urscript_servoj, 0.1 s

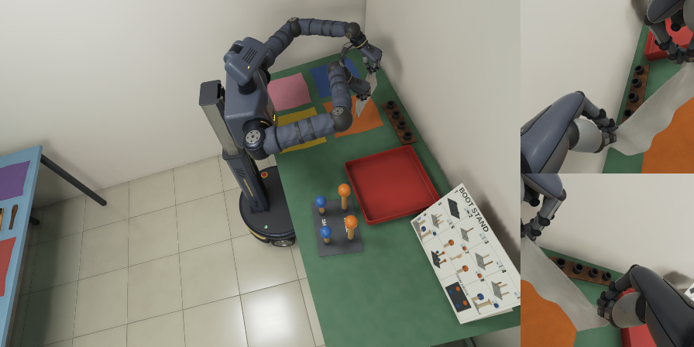R joints 99 0 -98 91 61 -92 105, 533 89 217, 4 -2 -100, 97 -24 5, 0, tips 15 38 125, 23 49 125, 8 49 124, -10 43 56, -22 42 51. L joints 78 57 -72 94 85 -59 -3, 608 250 217, 5 -1 -100, -79 62 -5, 0, tips 14 -38 125, 24 -48 125, 7 -49 126, -10 -43 56, -22 -42 50. Torso joints 697. Base. Camera 297 -1033 1489, -17 52 -84, 98 -2 -21
servoj([1.7349, -0.0016, -1.7118, 1.5839, 1.0635, -1.6140, 1.8355]) # right
rq_move(255) # right
set_thumb([0.015, 0.038, 0.125]) # right
set_index([0.023, 0.049, 0.125]) # right
set_middle([0.008, 0.049, 0.124]) # right
set_ring([-0.010, 0.043, 0.056]) # right
set_little([-0.022, 0.042, 0.051]) # right
servoj([1.3671, 0.9946, -1.2568, 1.6432, 1.4796, -1.0242, -0.0501]) # left
rq_move(255) # left
set_thumb([0.014, -0.038, 0.125]) # left
set_index([0.024, -0.048, 0.125]) # left
set_middle([0.007, -0.049, 0.126]) # left
set_ring([-0.010, -0.043, 0.056]) # left
set_little([-0.022, -0.042, 0.050]) # left
set_torso([0.697])
set_base([0.000, 0.000, 0.0000])

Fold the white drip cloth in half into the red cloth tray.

servoj([1.7351, 0.0026, -1.7109, 1.5874, 1.0637, -1.6132, 1.8345]) # right
set_thumb([0.019, 0.071, 0.109]) # right
set_index([0.019, 0.034, 0.119]) # right
set_middle([0.005, 0.037, 0.117]) # right
servoj([1.3659, 0.9885, -1.2560, 1.6339, 1.4864, -1.0238, -0.0641]) # left
set_thumb([0.019, -0.073, 0.109]) # left
set_index([0.019, -0.033, 0.118]) # left
set_middle([0.004, -0.033, 0.117]) # left
set_little([-0.021, -0.042, 0.050]) # left
set_base([0.000, 0.000, -0.1020])
